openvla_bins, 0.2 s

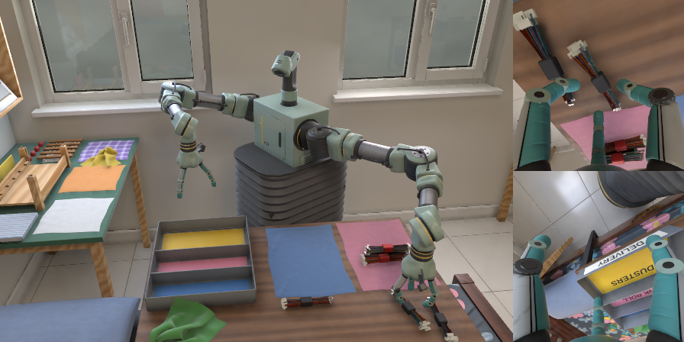R -244 52 1644, 2 88 47, 57 38 -73, 142, tips 0 -82 147, 71 41 147, -71 41 147. L 454 363 1261, 1 88 47, -96 15 -26, 62, tips 0 39 147, 34 -20 147, -34 -19 147. Base. Camera 973, -2 -88 -47

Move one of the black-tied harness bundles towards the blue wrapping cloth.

128 128 128 128 128 128 255 128 128 128 128 128 128 128 128 128 128 128 128 128 128 128 113 128 128 128 128 128 128 128 128 128 128 128 128
